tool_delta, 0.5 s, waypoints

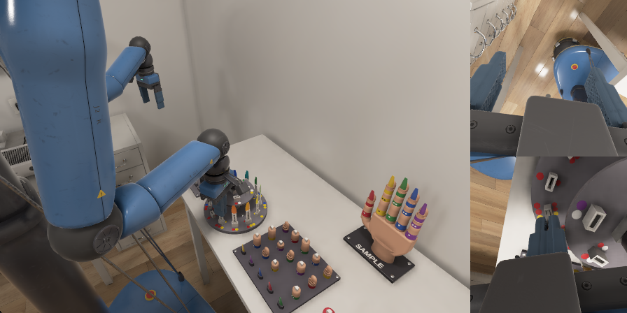R -71 568 539, 0 100 0, 51 0 86, 2. L -370 461 1068, 0 100 0, 76 0 -65, 94. Base. Camera 634, -3 58 81, 100 5 0

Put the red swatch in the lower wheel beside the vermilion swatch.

R500500498500500500515 L500500500499500500501 B500500500
